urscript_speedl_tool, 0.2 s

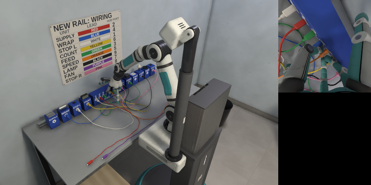R -203 904 1310, -33 93 18, 67 9 74, 17, tips 0 -18 146, 106 -35 135, 0 12 141, -14 14 145, -109 -35 132. Base. Camera 969, 0 57 82, 100 -1 0

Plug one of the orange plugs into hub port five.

speedl(in_tool([-0.001, 0.000, -0.013, 0.00, 0.00, 0.00]), a=5)
rq_move(197)
set_thumb([0.000, 0.000, 0.000])
set_index([0.007, -0.001, -0.004])
set_middle([0.024, 0.010, 0.004])
set_ring([0.005, 0.013, 0.002])
set_little([-0.005, -0.002, -0.002])
set_base([0.000, 0.000, 0.00])
